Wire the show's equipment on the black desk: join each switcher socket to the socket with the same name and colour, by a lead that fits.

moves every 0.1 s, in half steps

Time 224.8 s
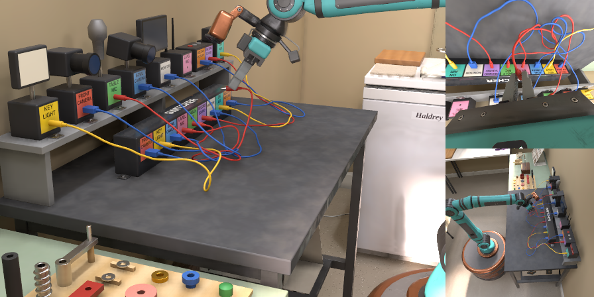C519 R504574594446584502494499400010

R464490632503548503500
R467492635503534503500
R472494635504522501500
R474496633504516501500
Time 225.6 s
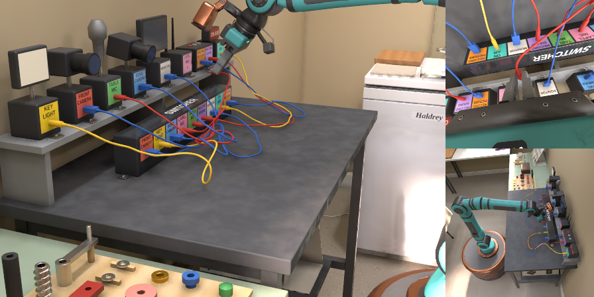C519 R494573636446583517468499405010

R467498618502510501500
R458502602502508501500
R452504574
R453506547
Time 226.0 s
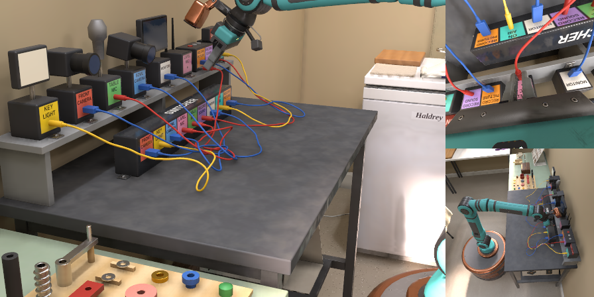C519 R488573652447583520464500407010

R466502524502502501500
hold
hold
hold
hold
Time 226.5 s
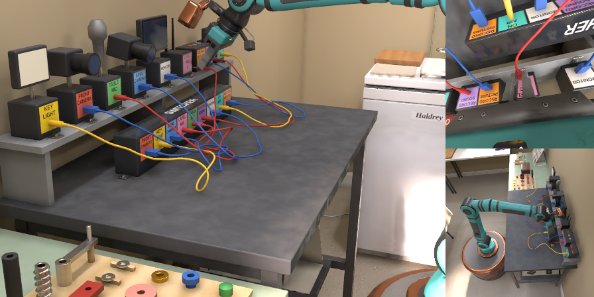C519 R484574654447582521464500407010

hold
R496500499
R494500500
R489500502501500503500
R489498502
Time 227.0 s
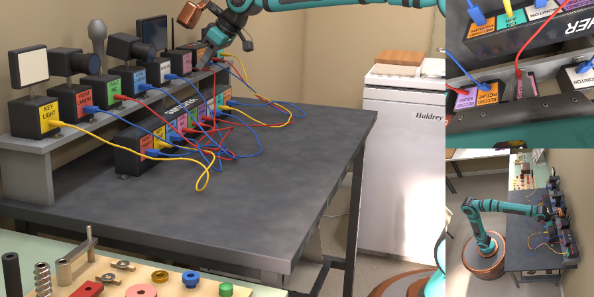C519 R483574654447582521463500407010

R489498502
R489498502
R488498504
R488496504
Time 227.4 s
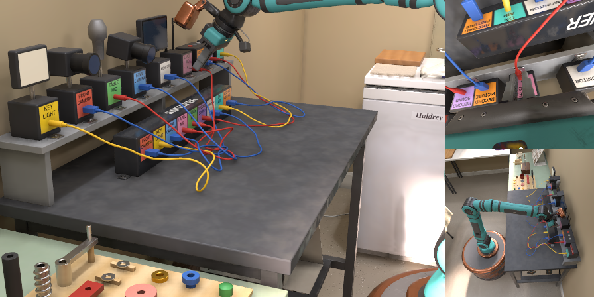C519 R481575655446582521463500407010

R488496504
R489496502
R489498502
R488498504
